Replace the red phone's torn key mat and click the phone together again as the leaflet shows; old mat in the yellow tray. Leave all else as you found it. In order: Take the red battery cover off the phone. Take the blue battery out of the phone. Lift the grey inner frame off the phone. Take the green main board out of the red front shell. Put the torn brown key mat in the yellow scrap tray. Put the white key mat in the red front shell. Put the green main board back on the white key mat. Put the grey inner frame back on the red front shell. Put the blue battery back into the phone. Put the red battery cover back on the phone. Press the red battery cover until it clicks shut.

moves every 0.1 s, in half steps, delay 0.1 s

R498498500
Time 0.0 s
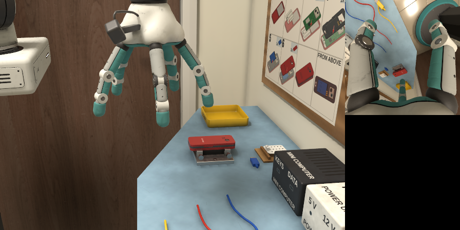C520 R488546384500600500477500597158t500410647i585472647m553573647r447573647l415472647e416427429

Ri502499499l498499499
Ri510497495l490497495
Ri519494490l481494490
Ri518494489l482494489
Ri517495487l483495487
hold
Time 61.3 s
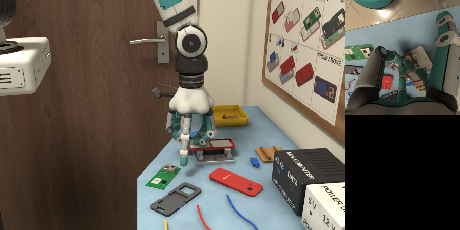C520 R507595443502600500600498510006t500490633i597468640m507509633r493509633l402468640e452445444

R502500498
R502500500
R500498504
R498498502
R498500498
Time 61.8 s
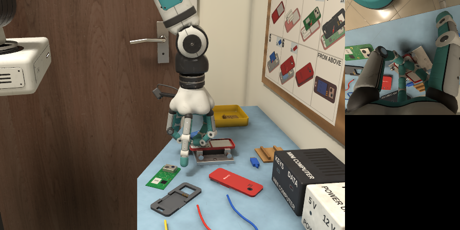C520 R507595443502600500600498510006t500490633i597468640m507509633r493508633l402468640e452446444

hold
hold
hold
Rt500502499m499499500r502498498
Rt500499500m500499500r500499500
Rm500501500r500501500
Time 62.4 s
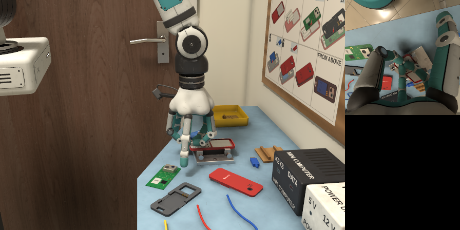C520 R507595443502600500600498510006t500489633i597468640m507509633r493508633l402468640e452446444

Rm501501500r499501500
Rt500499500
Rm501502500r499501500
Rt500495499i501500499m503504499r497505499l499500499
Ri508498495m503504499l492498495
Rt500496500i511496492l489497492
Ri511496492m501502500l489497492
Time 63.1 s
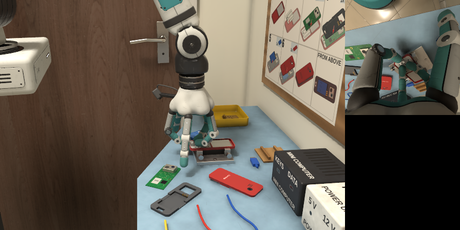C520 R507595443502600500600498510017t500484632i602467638m510513632r490513632l398467637e452446444

Ri508497494m500501500l493497494
Rl495498496
Ri502500498
Ri501500499
hold
R498494500t500496500m502503500r498503500
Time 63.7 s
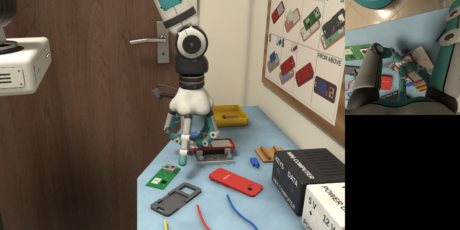C520 R507595443502600500600498510019t500482633i612464630m510514633r489514632l387463629e452446444

R498486500t500493500m504506500r496506500
R496476496500494498500t500492500m505506500r496506500
R493468490500486500500t500495500
R487468481500472500500
R478478471500456502500
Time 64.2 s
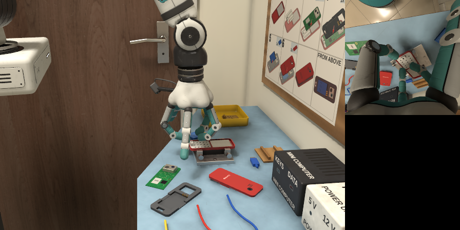C520 R506590442502600500599498517035t500474633i613463629m515520632r485520632l387463629e449443444

R472490462500440502500
R467496454500428502500
R465502452500422500500
R465508454498422502500
R470518460498432502500
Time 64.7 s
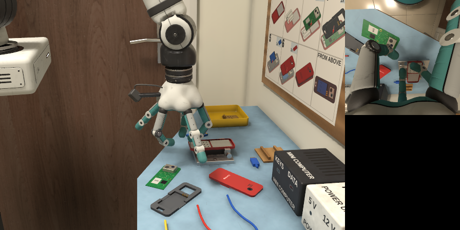C520 R498589431501600501571499570036t500474633i613463629m516521633r485521632l387463629e445440438

R474528465498446500500
R481528477500462500500
R489522487500480500500
R496512494498492500500
hold
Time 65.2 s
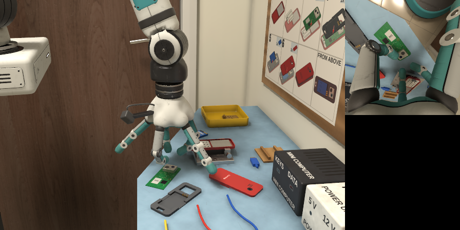C520 R494595425500600501541500591036t500474633i613463629m516521633r485521632l387463629e447442434

R498498500500500500500
R498498500
hold
hold
R498502500
R498506500
